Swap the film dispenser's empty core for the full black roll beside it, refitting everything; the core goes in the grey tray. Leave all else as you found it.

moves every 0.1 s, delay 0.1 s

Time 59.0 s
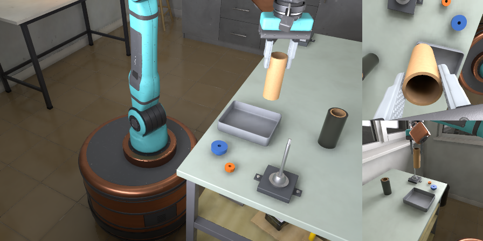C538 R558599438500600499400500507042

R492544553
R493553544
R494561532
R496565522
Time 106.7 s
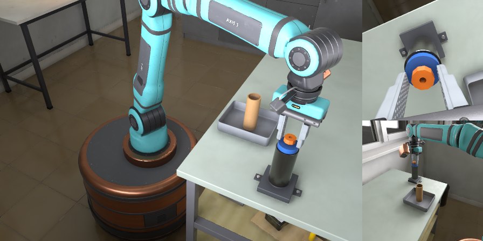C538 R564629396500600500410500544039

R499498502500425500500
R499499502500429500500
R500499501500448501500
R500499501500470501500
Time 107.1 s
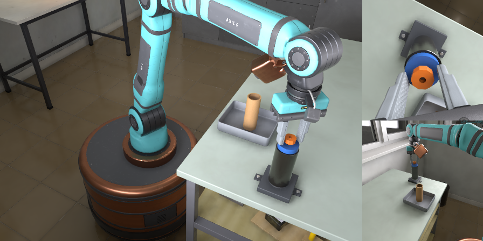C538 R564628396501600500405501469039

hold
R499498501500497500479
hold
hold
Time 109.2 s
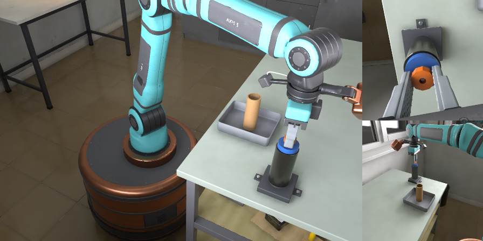C538 R564629396500600500555500584026

R500498501500575500500
R500498501500575500500
R500498501500576500500
R500498501500575500500
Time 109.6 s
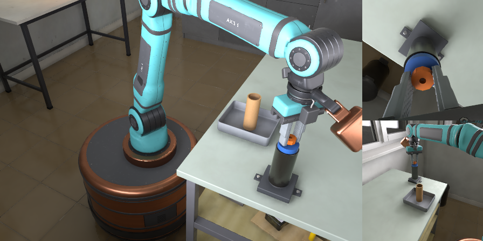C538 R564629396500600500599500515026

R500498501500575500500
R500498501500575500500
R500498501500575500500
R500498501500575500500
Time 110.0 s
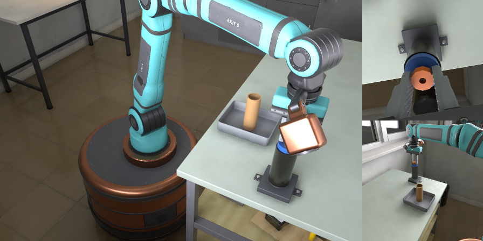C538 R564629396500600500577500437026

R499498501500575500500
R499498501500575500500
R499498501500575500500
R499498501500576500500
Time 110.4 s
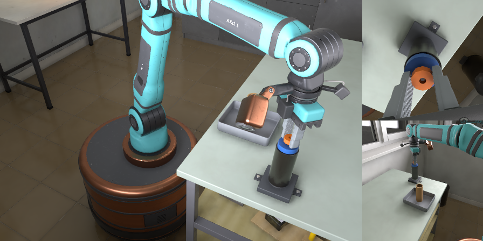C538 R564629396500600500505500400026

R499498501500572500500
R499498502500552500500
R499498502500529500500
hold
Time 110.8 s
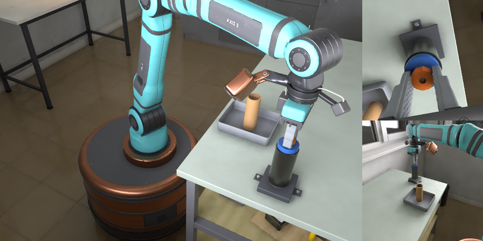C538 R564629396500600500438500421026

hold
R499498502500501500500
hold
hold
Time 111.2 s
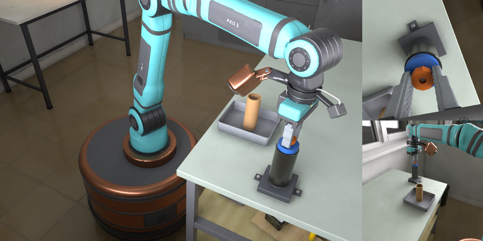C538 R564629396500600500433500426026

R499498502500476500512
R499498502500453500500
R499498502500435500500
R500499501500428500500
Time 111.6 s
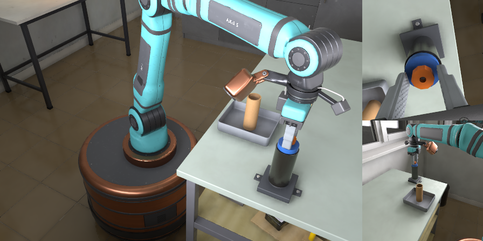C538 R564629396500600500466500406038

R500499501500426500500
R500499501499425500500
R499499501499425500500
R499499501499426500500
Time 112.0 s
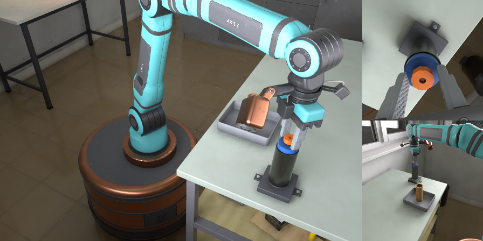C538 R564629396500600501546501411038

R499498502500426500500
R500498502500426499500
R500498502500425499500
R499499501500425499500
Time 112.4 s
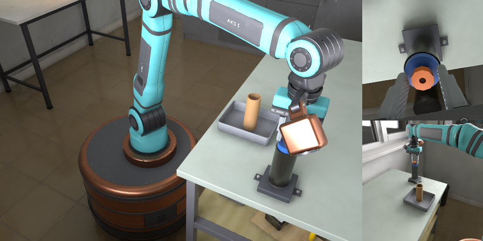C538 R564629396500600501597501474038

R499499501499425499500
R499499501499426499500
R499498501500426499500
R500498501500426500500
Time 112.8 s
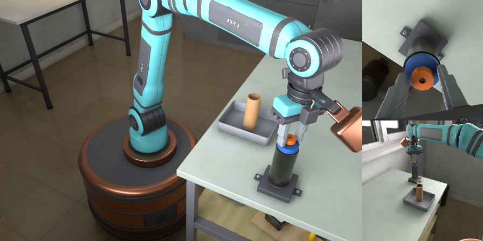C538 R564629396500600500584500554038

R500498501500425500500
R500498501500429500500
R499498502500448500500
hold
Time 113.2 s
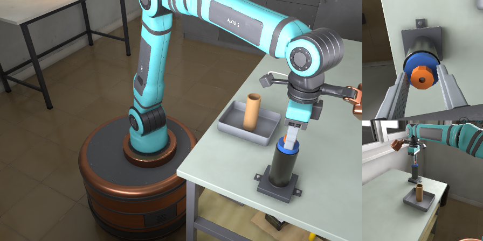C538 R564629396499600500523501597038

hold
R500499501500497499481
hold
hold
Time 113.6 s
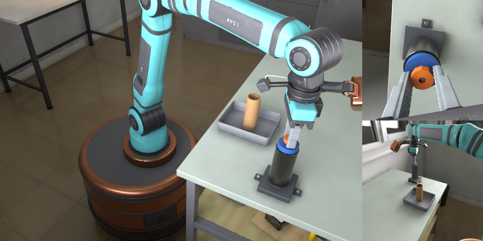C538 R564629396500600499513501599027

hold
R499499501500503500500
R499499501500520500492
R499499501500539500500
R499499502500554500500
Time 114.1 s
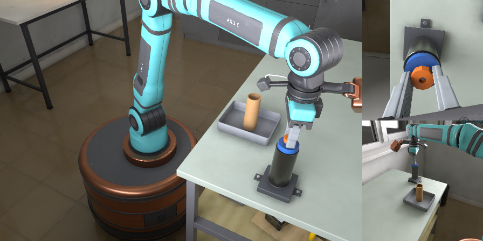C538 R564629396500600500530500596027

R500499502500561500500
R500499502500564500500
R500499502500564500500
R500499502500564500500
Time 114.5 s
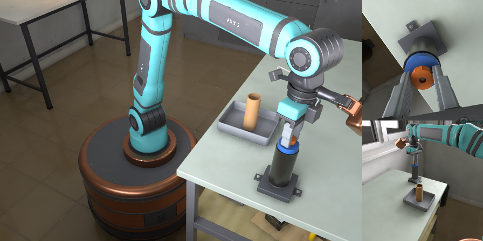C538 R564629396500600500584500555027

R499499502500564500500
R499499502500565500500
R500499502500565500500
R500499502500565500500
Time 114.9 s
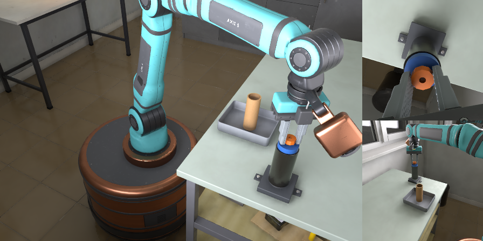C538 R564629396500600500599500486027

R500499502500564500500
R500499502500565500500
R500499502500562500500
R500499502500546500500
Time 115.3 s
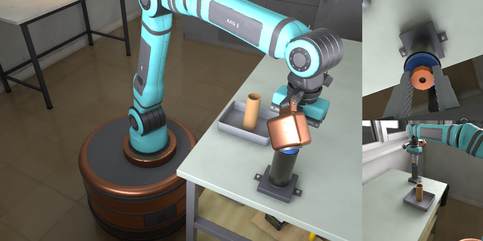C538 R564629396500600500567500426028

R499499501500527500500
hold
R499499501500505500500
hold
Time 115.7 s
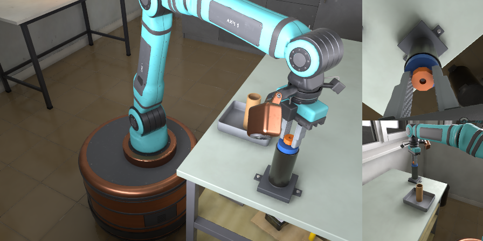C538 R564629396500600500549500413026

hold
R499499501500501500504
R499499501500513500500
R499499501500534500500
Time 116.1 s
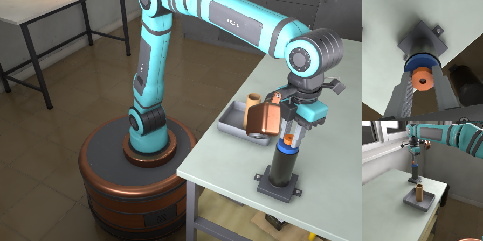C538 R564629396500600500546500411026

R499498501500543500500
R500498502500534500500
hold
hold
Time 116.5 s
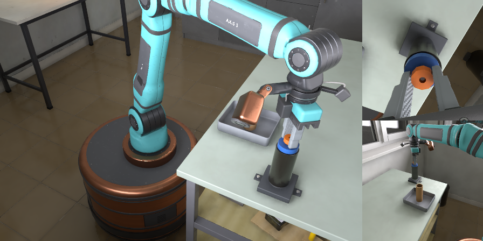C538 R564629396500600500512500401026

hold
hold
R499499501500503500517
hold
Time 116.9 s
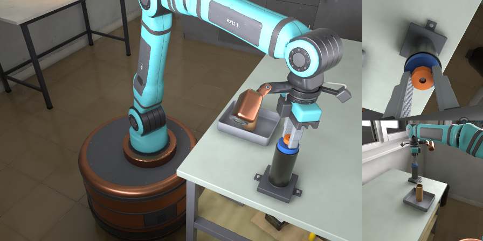C538 R564629396500600500510500401039

hold
hold
R499497501500500500513
R500490502
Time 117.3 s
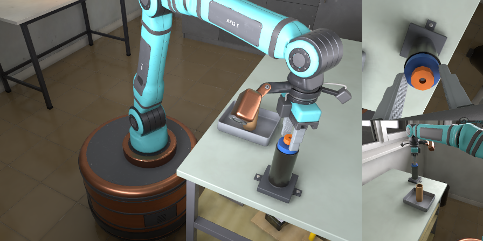C538 R564629396500600500508500400056

R500480502500500500527
R499468503
R497459505500500500512
R492456511
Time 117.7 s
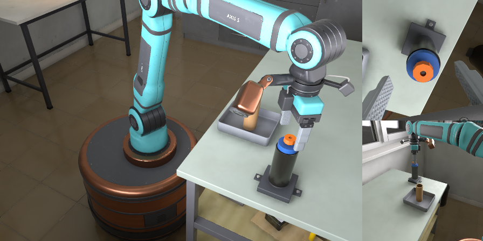C538 R564621397500600500508500400089

R486458519
R479462528
R475467534
R477473533
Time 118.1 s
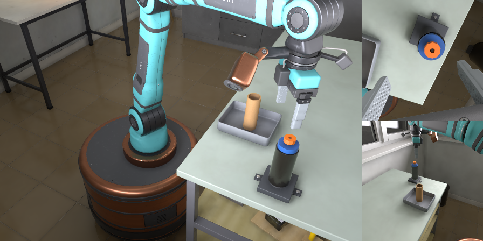C538 R558609404500600500509500400089

R481480527
R488488517
hold
hold
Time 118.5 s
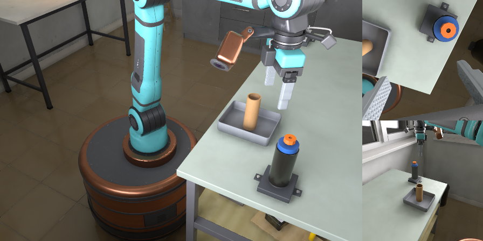C538 R554604410500600500509500400089

hold
hold
hold
hold
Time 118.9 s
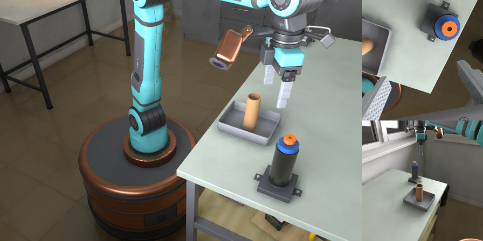C538 R553604410500600500509500400089

hold
hold
hold
hold
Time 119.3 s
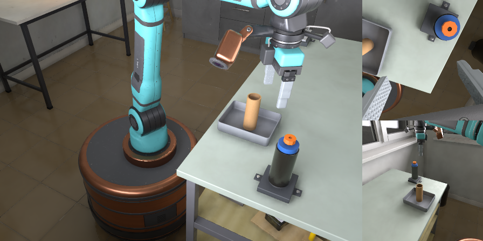C538 R553604410500600500509500400089

done
